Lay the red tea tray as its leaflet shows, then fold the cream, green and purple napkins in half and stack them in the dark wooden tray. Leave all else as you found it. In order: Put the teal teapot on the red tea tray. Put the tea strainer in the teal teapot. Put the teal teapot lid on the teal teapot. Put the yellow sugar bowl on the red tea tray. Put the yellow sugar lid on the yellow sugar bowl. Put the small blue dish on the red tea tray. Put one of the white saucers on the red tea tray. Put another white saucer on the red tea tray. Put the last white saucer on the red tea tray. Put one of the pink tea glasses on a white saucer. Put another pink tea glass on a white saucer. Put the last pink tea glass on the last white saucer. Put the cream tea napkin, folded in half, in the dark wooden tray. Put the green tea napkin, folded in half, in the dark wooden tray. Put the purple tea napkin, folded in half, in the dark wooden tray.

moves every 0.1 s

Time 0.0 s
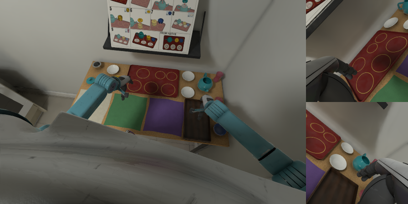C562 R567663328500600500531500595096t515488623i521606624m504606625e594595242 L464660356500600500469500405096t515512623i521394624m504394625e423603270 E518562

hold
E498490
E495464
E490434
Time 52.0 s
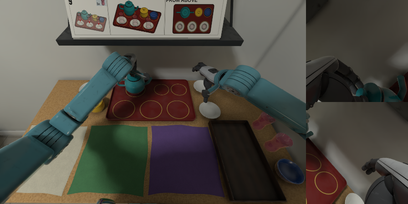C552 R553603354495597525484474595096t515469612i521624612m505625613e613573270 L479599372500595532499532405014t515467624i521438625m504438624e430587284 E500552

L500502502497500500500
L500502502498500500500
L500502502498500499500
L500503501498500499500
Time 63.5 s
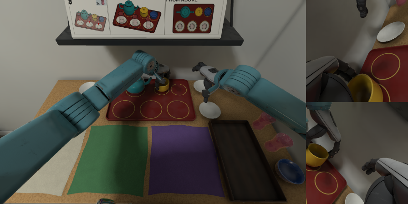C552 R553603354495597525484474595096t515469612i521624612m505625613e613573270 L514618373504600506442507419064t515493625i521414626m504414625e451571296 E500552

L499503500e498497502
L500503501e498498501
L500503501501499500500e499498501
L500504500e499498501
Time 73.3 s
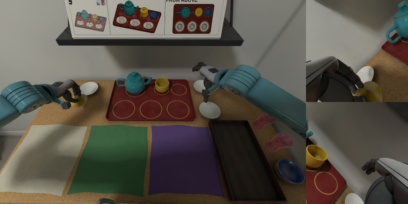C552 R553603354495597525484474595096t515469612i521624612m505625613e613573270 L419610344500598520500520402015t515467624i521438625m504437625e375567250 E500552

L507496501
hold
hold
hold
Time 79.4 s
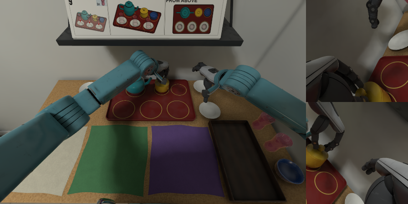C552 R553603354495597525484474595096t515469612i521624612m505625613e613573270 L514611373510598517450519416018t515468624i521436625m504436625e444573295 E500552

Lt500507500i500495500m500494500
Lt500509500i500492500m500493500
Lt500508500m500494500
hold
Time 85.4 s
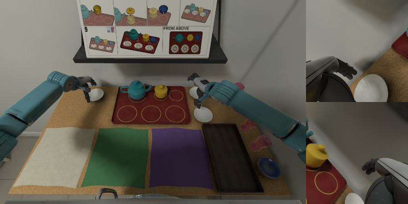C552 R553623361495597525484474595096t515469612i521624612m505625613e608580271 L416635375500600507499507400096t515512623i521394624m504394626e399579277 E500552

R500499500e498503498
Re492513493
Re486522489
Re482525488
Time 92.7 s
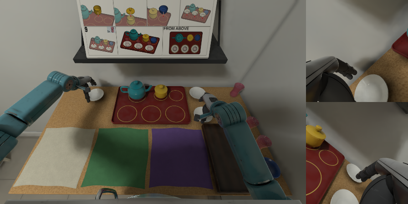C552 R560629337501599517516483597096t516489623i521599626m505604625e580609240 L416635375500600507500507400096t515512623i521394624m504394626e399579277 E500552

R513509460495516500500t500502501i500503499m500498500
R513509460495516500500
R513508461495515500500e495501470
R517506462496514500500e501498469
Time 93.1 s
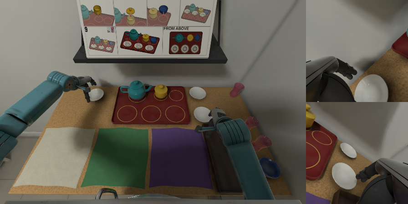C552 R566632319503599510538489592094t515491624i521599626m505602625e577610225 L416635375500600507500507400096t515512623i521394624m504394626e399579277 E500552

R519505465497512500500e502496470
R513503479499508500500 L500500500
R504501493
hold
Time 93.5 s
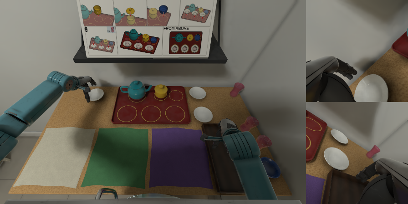C552 R572633309504600508549491586094t515491624i521599626m505602625e577609217 L416635375500600507500507400096t515512623i521394624m504394626e399579277 E500552

hold
hold
hold
hold
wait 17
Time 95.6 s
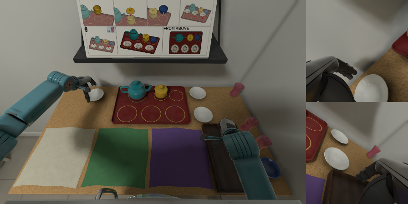C552 R571633309504600508549491587094t515491624i521599626m505602625e577609217 L416635375500600507500507400096t515512623i521394624m504394626e399579277 E500552

R505501493499502500500
R510501486499504500500i501503499
R514501481500506500500
R516501478500507500500
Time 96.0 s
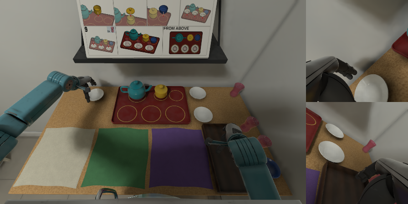C552 R576634303504600507555492583094t515492624i521599626m505602625e577607212 L416635375500600507500507400096t515512623i521394624m504394626e399579277 E500552

R518501475499508500500i500503499
R520501473499509500500t500501500
R521502471500509500500t500504501m500498500
R521502471500509500500t499500500m500499500e503486471
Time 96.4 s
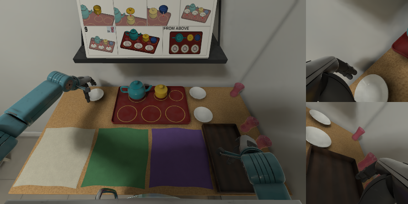C552 R585634291505600506565493575091t516494625i521599626m505601625e577603200 L416635375500600507500507400096t515512623i521394624m504394626e399579277 E500552

R522501471499509500500
R523501473499509500500t500499500
R526502478499507500500t500503501m500499500
R530501485499504500500t500507502i500501500m500497501
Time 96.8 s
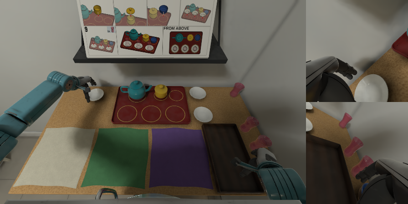C552 R595635280505600504573494568091t515494625i521599626m505601625e579597189 L416635375500600507500507400096t515512623i521394624m504394626e399579277 E500552

R532500492t500499500i500504499m499500500
R531500497t500501500i500502499m500499500e520489496
R529500500t500505501i500498500m500499500e520491498
R527500500t500498499i500500499m500501500e517492499
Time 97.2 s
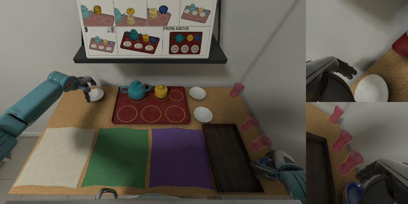C552 R609635279505600504574494567086t515498626i521599626m504599625e587592187 L416635375500600507500507400096t515512623i521394624m504394626e399579277 E500552

R523501500t500496499i500502500e513494499
R520502502500499499500e511495500
R517503503m500501500e509497502
R513504503i500499500e506499503
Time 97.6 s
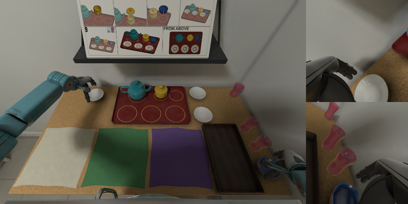C552 R617636280505600504573494568093t515492624i521601626m504601625e592590188 L416635375500600507500507400096t515512623i521394624m504394626e399579277 E500552

R507502502e503500502
Re501500500
R500500500
hold
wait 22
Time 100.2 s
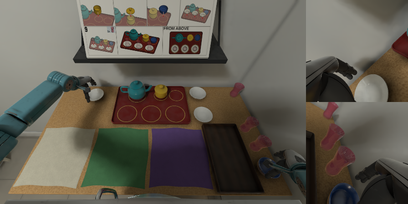C552 R618636280505600504573494568092t515492624i521597627m504601625e593590188 L416635375500600507500507400096t515512623i521394624m504394626e399579277 E500552

R500503500
R500507500t500501500
R500509500501500500500t500502501i500505499m500499500
R500510500t500507501i500502499m500497500
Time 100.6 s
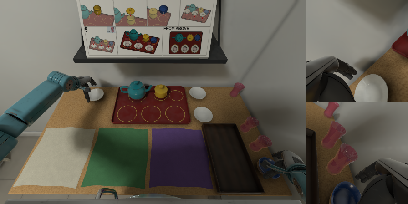C552 R618639280505600504573493568091t515493625i521598627m504601625e592591188 L416635375500600507500507400096t515512623i521394624m504394626e399579277 E500552

R500510500t500499500i500503499m500501500
R501510500500501500500t500505501i500501500m500499500
R501509500t500497499i500501499m500501500
R500508500t500498499
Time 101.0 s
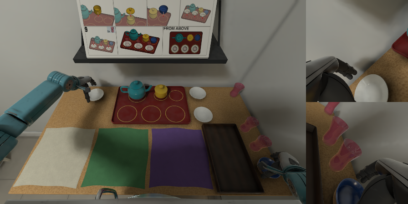C552 R618643280505600504574493567089t515496625i521600626m504600625e590592188 L416635375500600507500507400096t515512623i521394624m504394626e399579277 E500552

R500507500501500500500t500499500i500498500m500499500
R501505500t500498500i500501500m500500499
R501503500m500500499
Rm500501500
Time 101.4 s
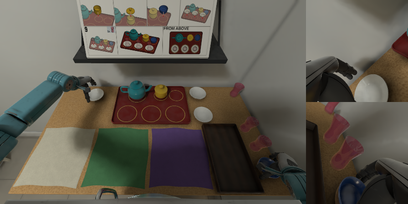C552 R618645280505600505574493567091t515494625i521600625m504600625e589592188 L416635375500600507500507400096t515512623i521394624m504394626e399579277 E500552

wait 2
Rt500502500i500497500m500496500
Rt500507500i500491500m500490500
Rt500510500i500489500m500488500
Rt500510499i500489499m500488500
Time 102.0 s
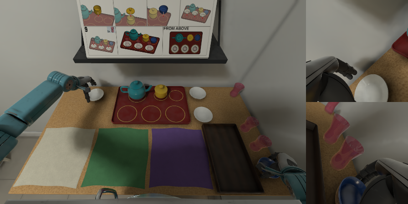C552 R618645280505600505574493567077t515500625i521592626m504592625e589592188 L416635375500600507500507400096t515512623i521394624m504394626e399579277 E500552

Rt500509499i500496499m500495500
Rt500495500i500495500m500495500
Rt500502500i500498500m500499500
Rt500508501i500494501m500497500
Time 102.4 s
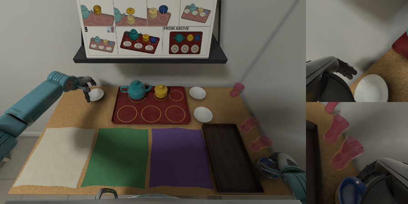C552 R618645280505600505574493567068t515503625i521585625m504586625e589592188 L416635375500600507500507400096t515512623i521394624m504394626e399579277 E500552

Rt501516500i500493500m500497500
Rt500513500i500492500m500496499
Rt500513500i500491500m500494500
hold
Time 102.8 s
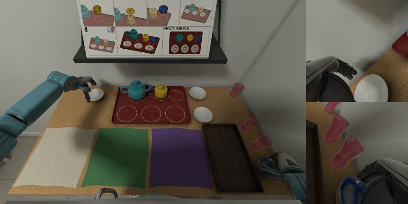C552 R618645280505600505574493567065t515505625i521585626m504586626e589592188 L416635375500600507500507400096t515512623i521394624m504394626e399579277 E500552

hold
Rm500494499
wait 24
R499495500
R499489499
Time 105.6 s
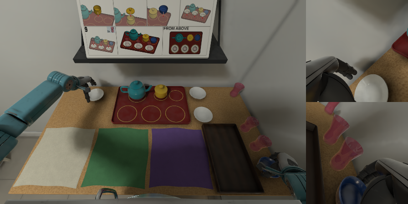C552 R618644280505600505574493567065t515505625i521585626m504585625e589592188 L416635375500600507500507400096t515512623i521394624m504394626e399579277 E500552

R498483499
R496479499e508494498
R487481499499499501500
R476486500
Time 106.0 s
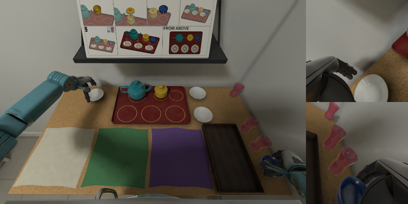C552 R615637280505600505573493568065t515505625i521585626m504585625e591590187 L416635375500600507500507400096t515512623i521394624m504394626e399579277 E500552

R465493500498498501500
R459498502498497502500t502513500i499491499
R459500509499495502500
R462500518499493501500
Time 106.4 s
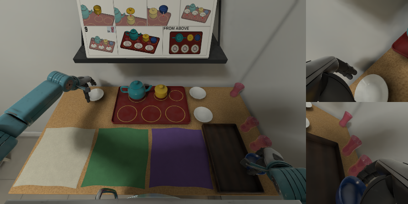C552 R597635282503600503569496572065t516505625i521584625m504585625e585595189 L416635375500600507500507400096t515512623i521394624m504394626e399579277 E500552

R465499526499491500500
R468499531500490500500e501517531
R469500533501489500500t499513500
R470500533501489500500
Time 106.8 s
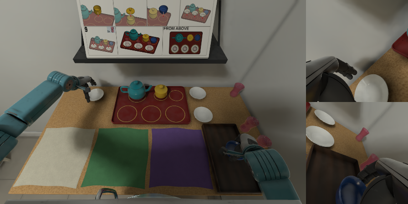C552 R583635296503600503558495582065t516505625i520584625m504585625e584602202 L416635375500600507500507400096t515512623i521394624m504394626e399579277 E500552

R469499533500489500500
R469499534500489500500
R470499534501489501500
R472499535501490501500
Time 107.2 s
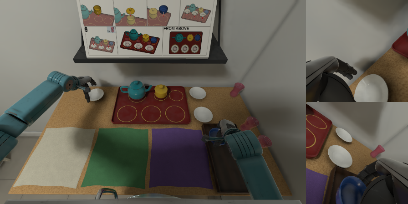C552 R570635310502600504544495590065t516505625i520584625m504585625e581608218 L416635375500600507500507400096t515512623i521394624m504394626e399579277 E500552

R473500536501490500500
R474501537501491500500
R475501537501491501500
R475500537501491501500
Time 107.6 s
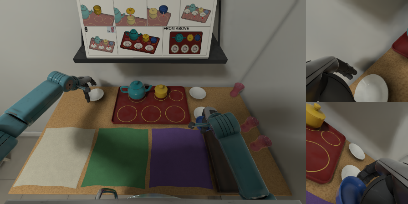C552 R559635327502600505531495595065t516505625i520584625m504585625e577610234 L416635375500600507500507400096t515512623i521394624m504394626e399579277 E500552

R476500537501491500500e495497538
R475500538501491500500e504492541
R476500538501491500500e502490540
R476500537501491501500e495490537
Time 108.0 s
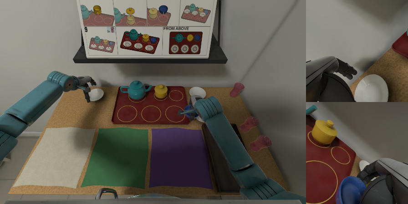C552 R549635341502600506519494598065t516505625i520584625m504585625e576607251 L416635375500600507500507400096t515512623i521394624m504394626e399579277 E500552

R475501537500491501500e497487538
R476501537501492500500t499513500i500492500m501495499e496485538
R483502538501494500500e498482536
R487503538501495501500e497480534
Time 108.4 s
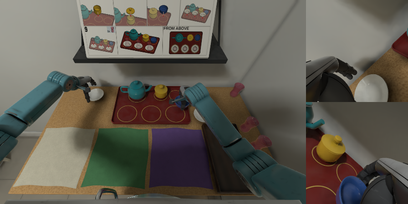C552 R540636358501600506508494599065t515505625i521585625m505585625e574601267 L416635375500600507500507400096t515512623i521394624m504394626e399579277 E500552

R492503536501496501500e498479532
R494503533501496501500e496480528
R496504529e492484523
R496505524501498501500e488486518
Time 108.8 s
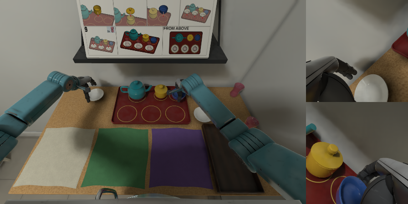C552 R536638373500600507502493600065t514505625i521585625m505585625e571592280 L416635375500600507500507400096t515512623i521394624m504394626e399579277 E500552

R497506520e488488514
R499507516
R500507511500500500500
R500505508
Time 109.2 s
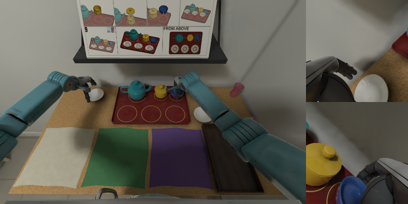C552 R536641380500600507501493600065t514505625i521585625m505585625e566587285 L416635375500600507500507400096t515512623i521394624m504394626e399579277 E500552

R500503505
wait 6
Rt501513500
hold
hold
hold
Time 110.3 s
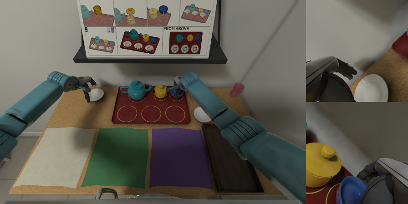C552 R536642381500600507501493600065t515505625i521585625m505585625e565586287 L416635375500600507500507400096t515512623i521394624m504394626e399579277 E500552

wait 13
Rt502513500m499495500
hold
R500501500
R500502500
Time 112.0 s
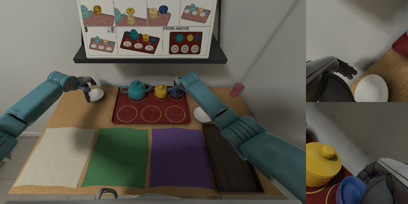C552 R536642381500600507501493600065t516505625i521585625m504585626e565586287 L416635375500600507500507400096t515512623i521394624m504394626e399579277 E500552

R500503500501500500500
R500503499
R500504499
R500503500
